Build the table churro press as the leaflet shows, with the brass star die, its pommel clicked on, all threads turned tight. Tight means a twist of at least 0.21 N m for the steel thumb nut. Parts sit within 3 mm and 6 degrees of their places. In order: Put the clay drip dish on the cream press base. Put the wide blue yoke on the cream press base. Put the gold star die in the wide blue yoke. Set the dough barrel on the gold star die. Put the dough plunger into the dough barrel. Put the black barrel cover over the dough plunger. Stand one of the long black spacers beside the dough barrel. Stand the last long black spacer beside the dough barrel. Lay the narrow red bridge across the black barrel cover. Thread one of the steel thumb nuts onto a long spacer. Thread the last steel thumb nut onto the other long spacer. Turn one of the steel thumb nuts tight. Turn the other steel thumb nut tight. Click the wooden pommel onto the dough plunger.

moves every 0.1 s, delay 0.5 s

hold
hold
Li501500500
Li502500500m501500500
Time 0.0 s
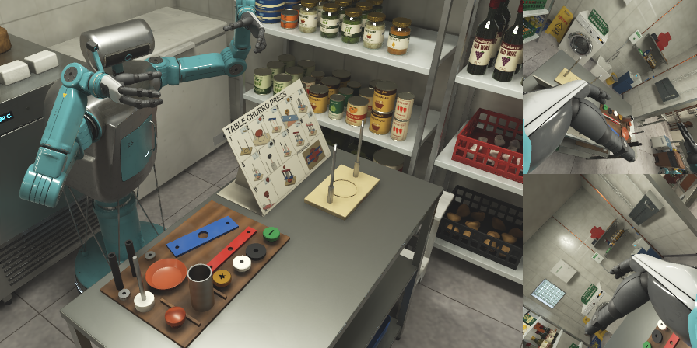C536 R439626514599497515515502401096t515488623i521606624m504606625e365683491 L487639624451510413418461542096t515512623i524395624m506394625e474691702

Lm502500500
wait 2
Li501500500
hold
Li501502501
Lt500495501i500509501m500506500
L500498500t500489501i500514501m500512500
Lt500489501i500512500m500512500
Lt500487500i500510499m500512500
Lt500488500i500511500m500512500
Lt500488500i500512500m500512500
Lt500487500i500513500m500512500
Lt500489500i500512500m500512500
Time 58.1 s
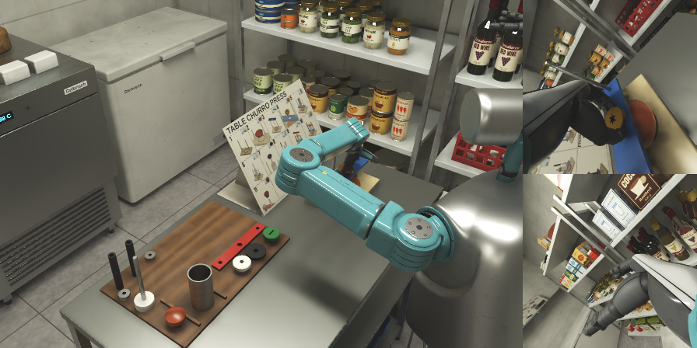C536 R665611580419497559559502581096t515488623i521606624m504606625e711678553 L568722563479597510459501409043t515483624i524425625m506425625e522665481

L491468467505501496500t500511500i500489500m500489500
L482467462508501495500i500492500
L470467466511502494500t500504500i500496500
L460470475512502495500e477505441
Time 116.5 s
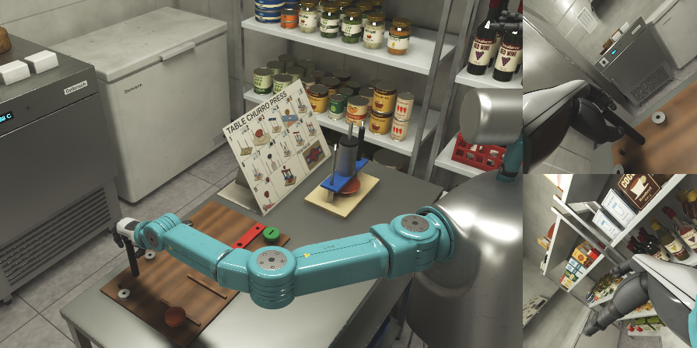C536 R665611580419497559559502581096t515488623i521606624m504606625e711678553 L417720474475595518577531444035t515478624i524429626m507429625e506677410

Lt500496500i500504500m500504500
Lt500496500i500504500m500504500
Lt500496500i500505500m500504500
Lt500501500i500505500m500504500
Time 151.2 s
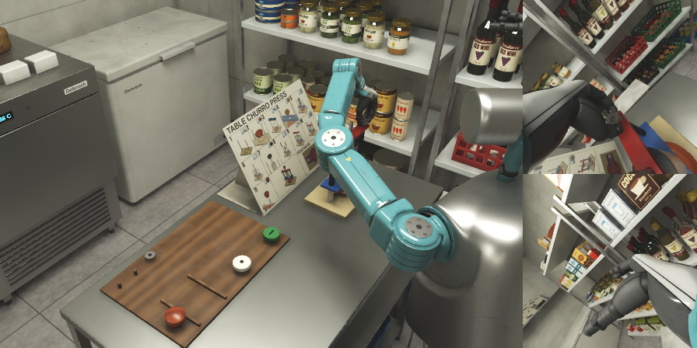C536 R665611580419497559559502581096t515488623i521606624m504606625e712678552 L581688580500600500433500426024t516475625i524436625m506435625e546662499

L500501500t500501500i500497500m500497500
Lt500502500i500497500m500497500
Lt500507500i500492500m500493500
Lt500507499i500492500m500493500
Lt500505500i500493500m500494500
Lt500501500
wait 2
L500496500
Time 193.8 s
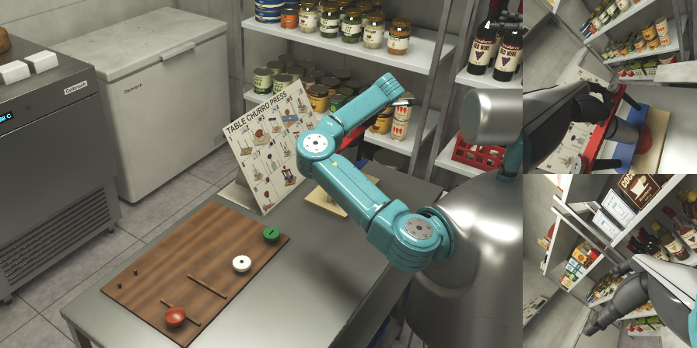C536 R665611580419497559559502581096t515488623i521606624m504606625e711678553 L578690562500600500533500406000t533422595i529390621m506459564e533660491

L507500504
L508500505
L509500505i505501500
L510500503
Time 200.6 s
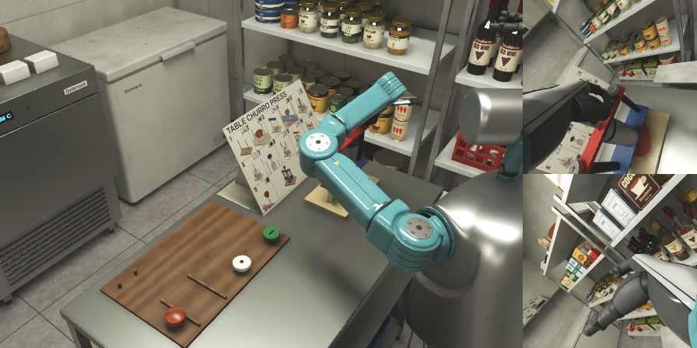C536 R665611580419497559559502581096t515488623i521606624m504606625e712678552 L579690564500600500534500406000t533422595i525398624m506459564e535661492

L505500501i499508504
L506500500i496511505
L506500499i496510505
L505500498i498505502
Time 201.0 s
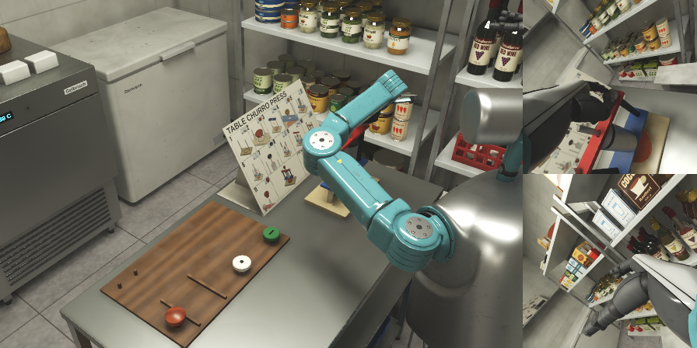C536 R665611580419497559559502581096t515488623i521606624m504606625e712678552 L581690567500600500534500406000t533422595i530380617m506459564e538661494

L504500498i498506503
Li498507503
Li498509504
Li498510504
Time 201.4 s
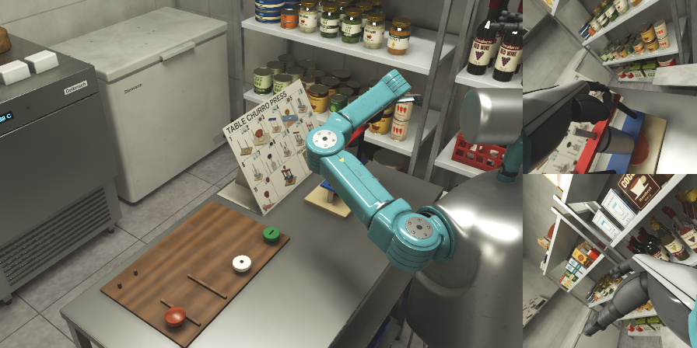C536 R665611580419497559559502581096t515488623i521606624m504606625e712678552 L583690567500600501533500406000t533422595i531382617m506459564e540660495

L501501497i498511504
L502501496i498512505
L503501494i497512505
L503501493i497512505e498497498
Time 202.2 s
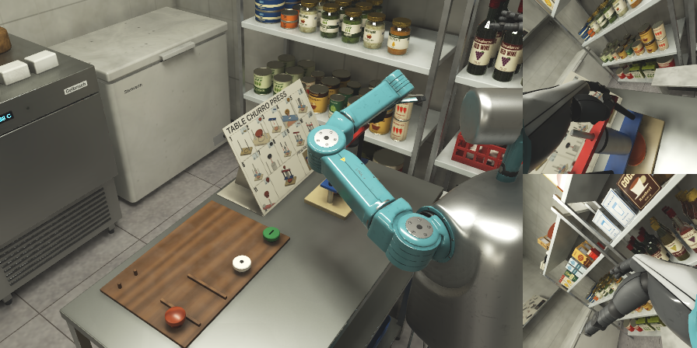C536 R665611580419497559559502581096t515488623i521606624m504606625e712678552 L585690567500600501533501406000t533422595i531385619m506459564e540660495

L496500494i496502500
L496500495i498499500
L496500495i502492498
L496500497i504489497
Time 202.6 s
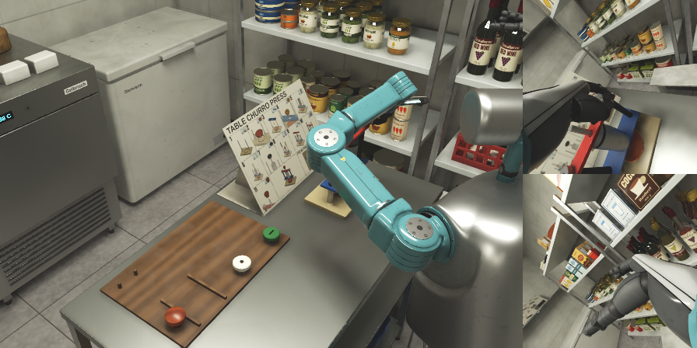C536 R665611580419497559559502581096t515488623i521606624m504606625e712678553 L587690565500600501532501405000t533422595i530394623m506459564e540659495

L495500498
L494500499i502495499
L493500501i501494498
L493500502i500493498
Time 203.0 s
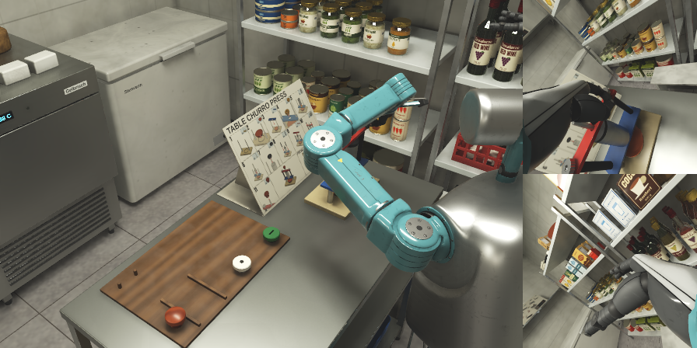C536 R665611580419497559559502581096t515488623i521606624m504606625e711678553 L585690562500600501533501406000t533422595i525402625m506459564e538660494

L493500503i500490496
L493500505i500488496
L493500506i499487495
L493501508i499485494
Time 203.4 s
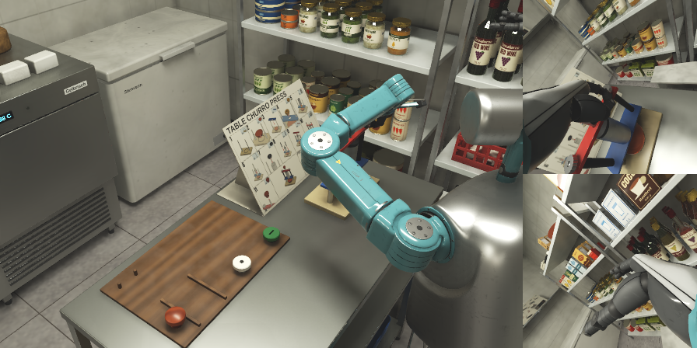C536 R665611580419497559559502581096t515488623i521606624m504606625e711678553 L584690561500600500533500406000t533422595i529397624m506459564e536660492

L494501509i499482493
L496501510i500481493
L500501510i503482493
L504500508i502488495
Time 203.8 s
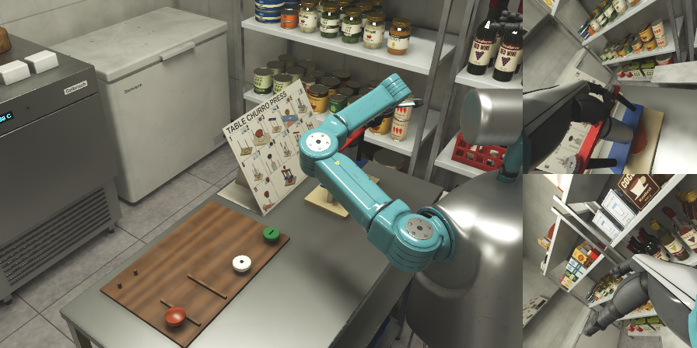C536 R665611580419497559559502581096t515488623i521606624m504606625e712678553 L582690561500600500532500405000t533422595i530398624m506459564e535660492

L505499507i503493496
L505500506i503498499
L504500505i503500499
L505500503i502508504
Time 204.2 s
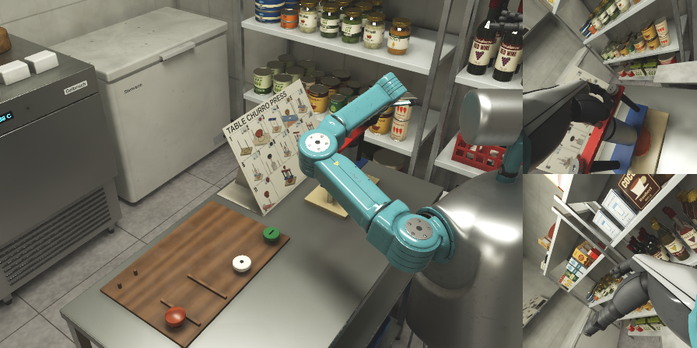C536 R664611580419497559559502581096t515488623i521606624m504606625e711678553 L579690563500600500534500406000t533422595i525390621m506459564e535661492

L505500502i501510505
L506500501
L507501499i500509504
L507501497i500509504
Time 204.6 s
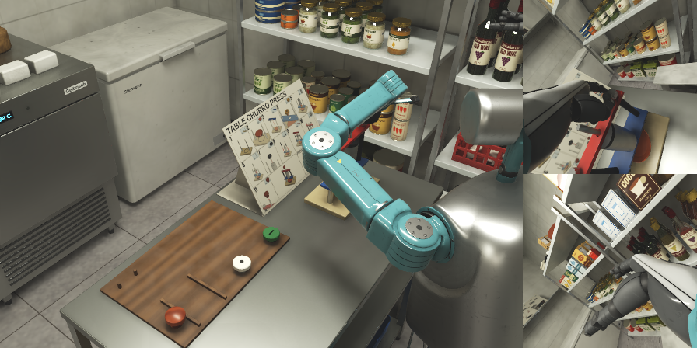C536 R665611580419497559559502581096t515488623i521606624m504606625e712678553 L581690566500600500533500406000t533422595i528379616m506459564e537660494

L507501496
L507501495i499513505
L506501494i499511504
L503501493i498512505
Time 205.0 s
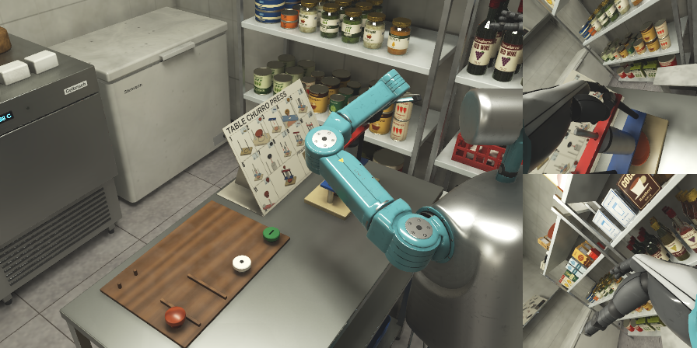C536 R665611580419497559559502581096t515488623i521606624m504606625e711678553 L583690568500600501534501406000t533422595i529382618m506459564e539660495

L501501492i496511504
L499501492i496510504
L498501493i496508503
L497501493i496505502
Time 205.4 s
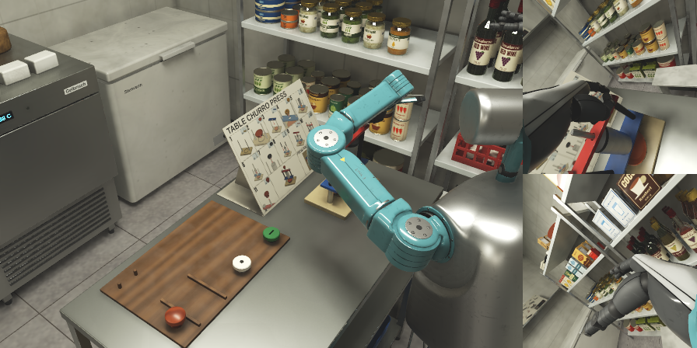C536 R665611580419497559559502581096t515488623i521606624m504606625e712678553 L585690567500600501533501406000t533422595i531383618m506459564e540660495

L496500494i496503501e496495496
L495500495i496502500e496495496
L495500496i497499500e496499497
L495500497i501493498
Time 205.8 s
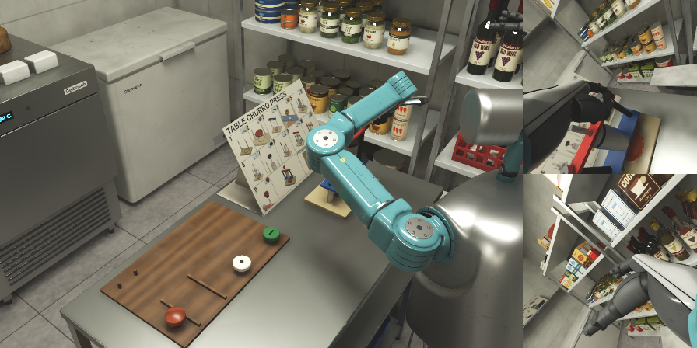C536 R665611580419497559559502581096t515488623i521606624m504606625e712678553 L587690564500600501532501405000t533422595i531394622m506459564e539660495

L494500498i503491497
L494500499i503492497
L494500501i502492497
L493500502i500494498
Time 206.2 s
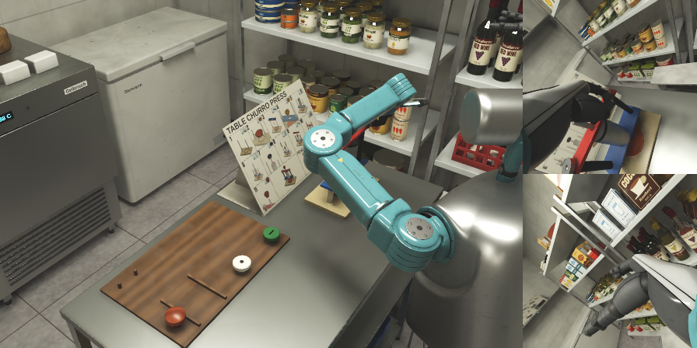C536 R665611580419497559559502581096t515488623i521606624m504606625e711678553 L585690562500600501533501406000t533422595i527400624m506459564e537659493

L493500504i500493498
L494500506i499492497
L494500507i499491497
L495501508
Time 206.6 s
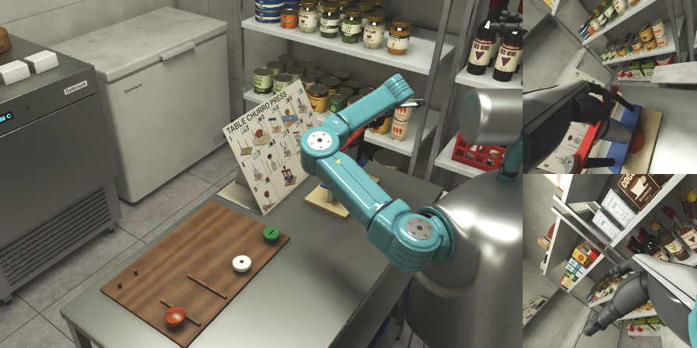C536 R665611580419497559559502581096t515488623i521606624m504606625e712678553 L583690561500600500533500406000t533422595i529397623m506459564e536660492

L496501509i500487496
L499501509i502486496
L502500508i503486495
L504500508i504485494
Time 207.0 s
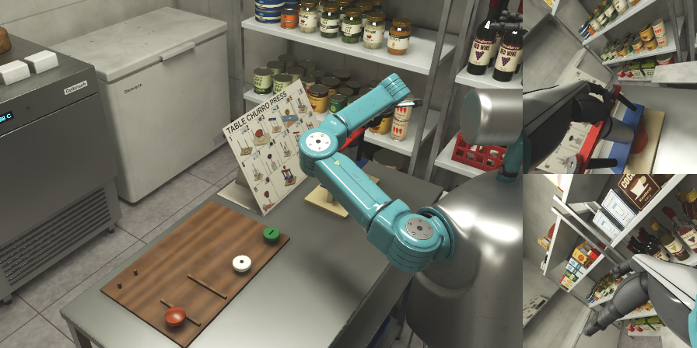C536 R665611580419497559559502581096t515488623i521606624m504606625e712678553 L581690561500600500532500405000t533422595i529400624m506459564e535660492

L506500507i504487494
L507499506i505492496
L506500504i505497498
L505500503i504503501
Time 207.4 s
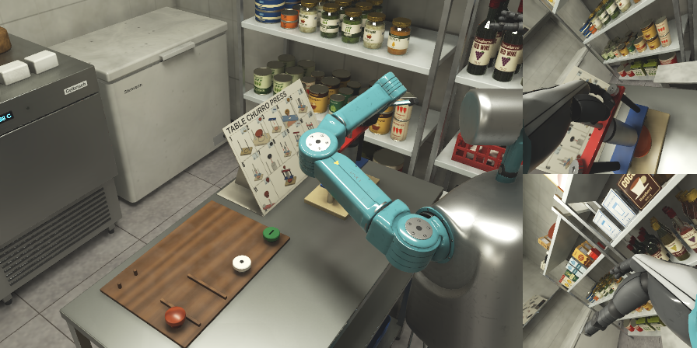C536 R665611580419497559559502581096t515488623i521606624m504606625e711678553 L579690564500600500534500406000t533422595i524395623m506459564e535660492

L505500502i500509504
L506500501i498510505
L507500499i498506503
L507500497i499506503
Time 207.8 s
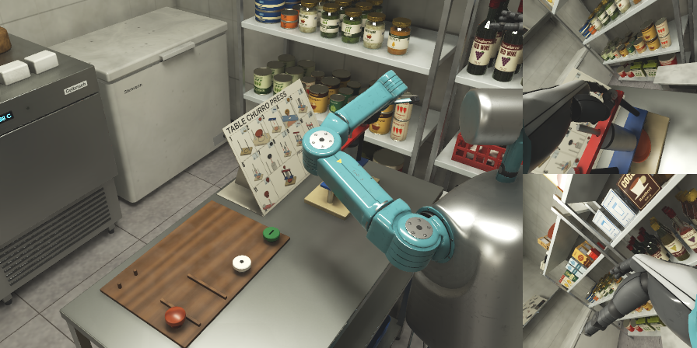C536 R665611580419497559559502581096t515488623i521606624m504606625e712678553 L581690566500600500534500406000t533422595i528379616m506459564e537660494

L506501496i499507503
L506501495i499509504
L505501494i499510504
L503500493i498511505
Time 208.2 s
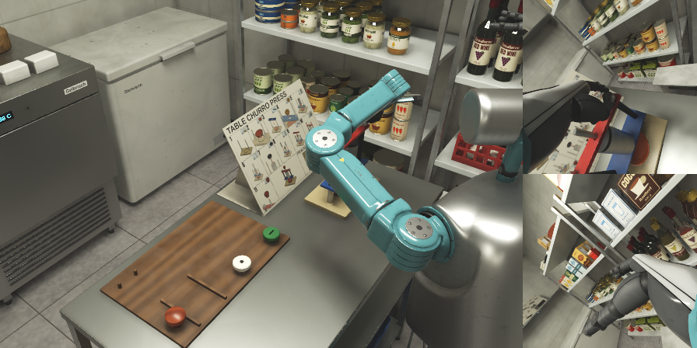C536 R665611580419497559559502581096t515488623i521606624m504606625e712678553 L583690567500600500533500406000t533422595i531382617m506459564e539660495

L501500492i497512505
L500501492i496512505
L497501493i495513505
L496501493
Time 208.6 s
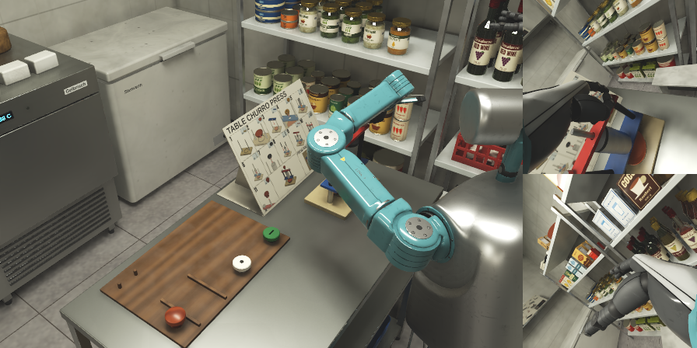C536 R665611580419497559559502581096t515488623i521606624m504606625e712678553 L585690567500600501533501406000t533422595i530382617m506459564e540660495

L495501494i495506502
L494501495i497499500
L495500496i500494498
L494500497i500493498
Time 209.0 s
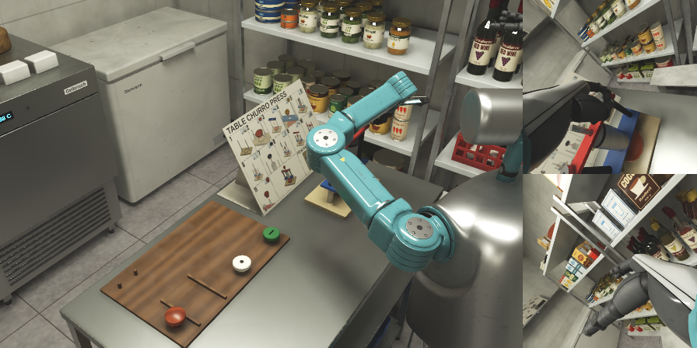C536 R665611580419497559559502581096t515488623i521606624m504606625e712678553 L587690564500600501532501405000t533422595i531391621m506459564e539660495

L493500498i500494497
L493499500i500493497
L494499502i500493497
L494499503
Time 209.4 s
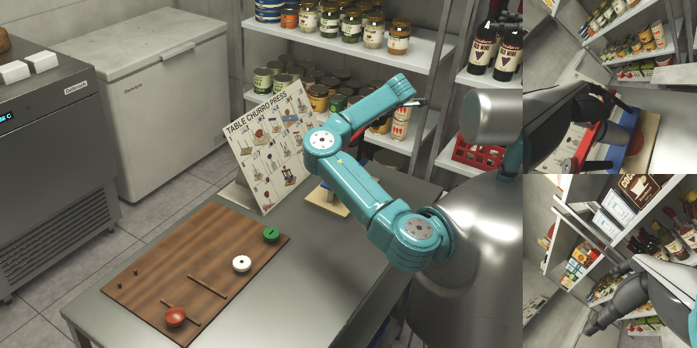C536 R665611580419497559559502581096t515488623i521606624m504606625e711678553 L585690562500600501533501405000t533422595i528399624m506459564e537660493

Li499491497
Li499490497
Li499488496
Li499488496
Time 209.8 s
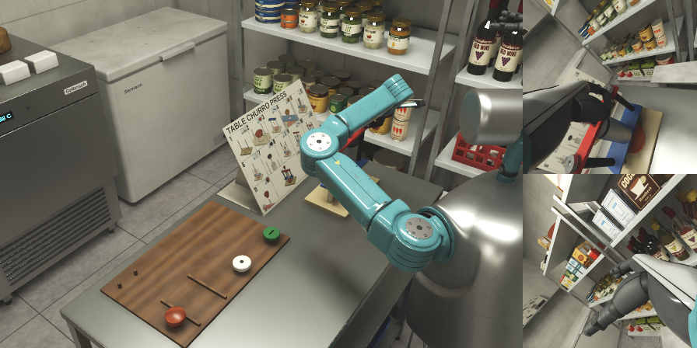C536 R665611580419497559559502581096t515488623i521606624m504606625e711678553 L583690561500600500533500405000t533422595i528396623m506459564e535661492

hold
L498500503i499488496
Li500487495
L498500503i501486495
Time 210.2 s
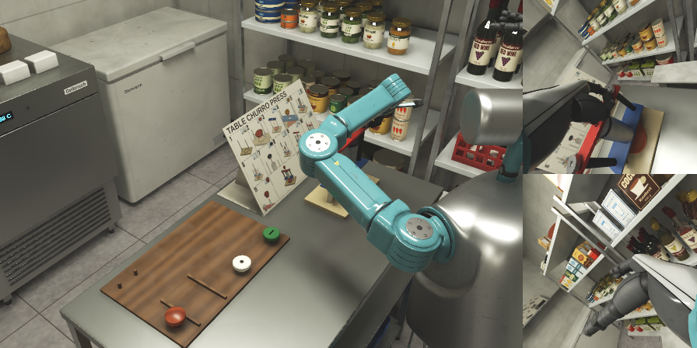C536 R665611580419497559559502581096t515488623i521606624m504606625e712678553 L582690561500600500532500405000t533422595i529398623m506459564e535661492

Li502486494
Li503485494
Li503485493
Li504485493
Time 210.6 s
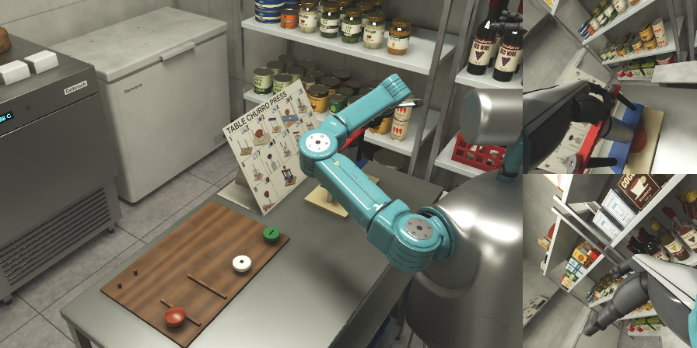C536 R665611580419497559559502581096t515488623i521606624m504606625e711678553 L582690561500600500532500405000t533422595i527397623m506459564e535661492

Li504485493
hold
Li506489495
Li507490495
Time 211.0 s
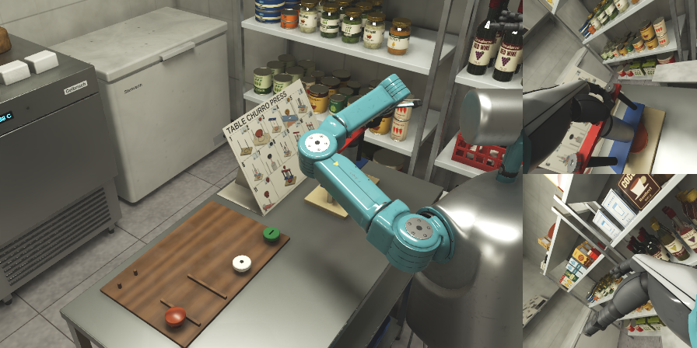C536 R665611580419497559559502581096t515488623i521606624m504606625e711678553 L581690561500600500533500406000t533422595i525394622m506459564e535661492

Li508492496
hold
Li509494497
Li509495497
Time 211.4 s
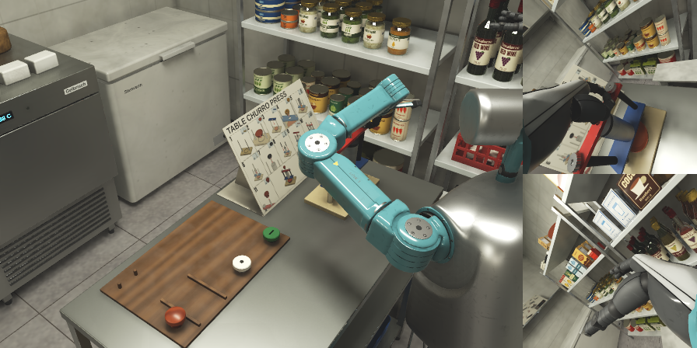C536 R665611580419497559559502581096t515488623i521606624m504606625e711678553 L580690561500600499534499406000t533422595i524387620m506459564e535661492

Li510496498
L503497504i510496498
L502497505i510497498
L501498506i511495497
